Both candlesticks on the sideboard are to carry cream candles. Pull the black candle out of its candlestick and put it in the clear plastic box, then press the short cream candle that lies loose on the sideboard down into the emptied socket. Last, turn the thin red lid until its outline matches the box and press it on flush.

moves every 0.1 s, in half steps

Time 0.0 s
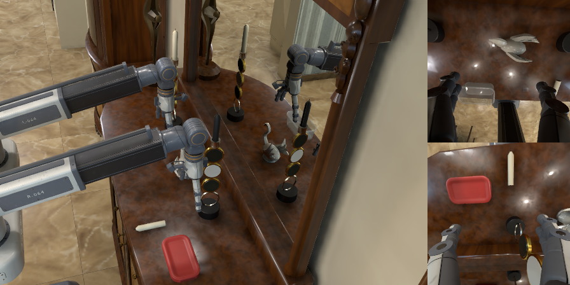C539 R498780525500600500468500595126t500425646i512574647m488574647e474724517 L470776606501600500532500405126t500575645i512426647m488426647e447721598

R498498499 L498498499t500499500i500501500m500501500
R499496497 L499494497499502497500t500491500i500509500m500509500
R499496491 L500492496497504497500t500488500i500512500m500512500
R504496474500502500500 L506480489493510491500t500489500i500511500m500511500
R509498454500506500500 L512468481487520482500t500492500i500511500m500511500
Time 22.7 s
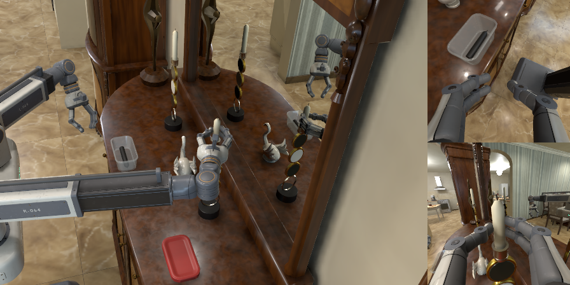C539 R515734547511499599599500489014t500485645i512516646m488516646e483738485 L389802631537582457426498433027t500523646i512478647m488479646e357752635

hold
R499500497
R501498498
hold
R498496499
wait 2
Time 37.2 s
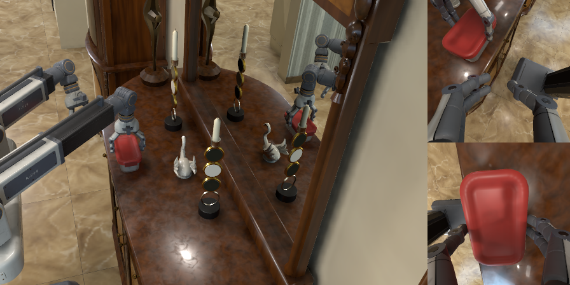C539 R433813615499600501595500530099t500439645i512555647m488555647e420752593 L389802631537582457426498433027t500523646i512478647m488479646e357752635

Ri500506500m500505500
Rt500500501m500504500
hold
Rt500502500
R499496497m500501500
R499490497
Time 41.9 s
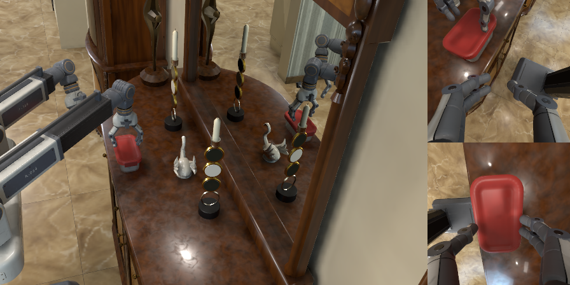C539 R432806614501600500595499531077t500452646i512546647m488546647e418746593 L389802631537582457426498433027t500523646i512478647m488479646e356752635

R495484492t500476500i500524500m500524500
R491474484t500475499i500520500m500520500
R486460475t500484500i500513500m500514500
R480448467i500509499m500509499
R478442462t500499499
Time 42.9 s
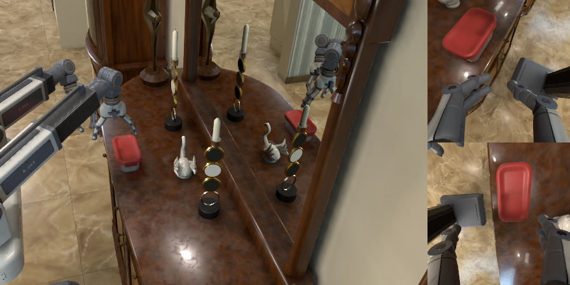C539 R424784600501600500595499531126t500425645i512574646m488574647e410729580 L389802631537582457426498433027t500523646i512478647m488479646e357752635

R490480486
hold
hold
hold
hold
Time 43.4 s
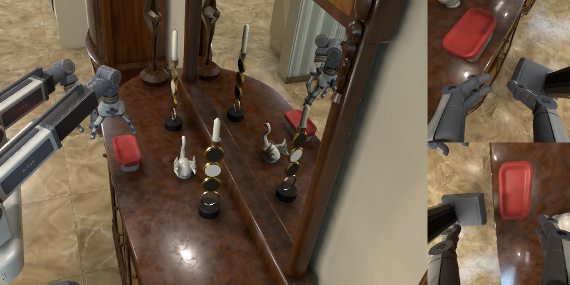C539 R423783599501600500595499531126t500425645i512574646m488574647e409727578 L389802631537582457426498433027t500523646i512478647m488479646e357752635

hold
hold
hold
hold
hold
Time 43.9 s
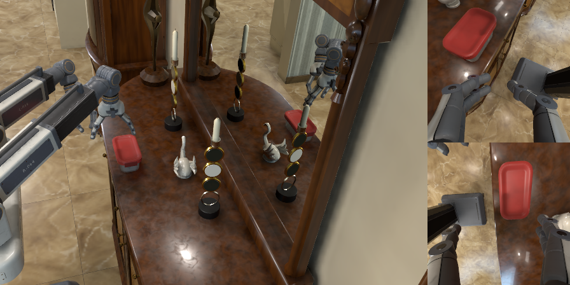C539 R423783599501600500595499531126t500425645i512574646m488574647e409727578 L389802631537582457426498433027t500523646i512478647m488479646e357752635

done
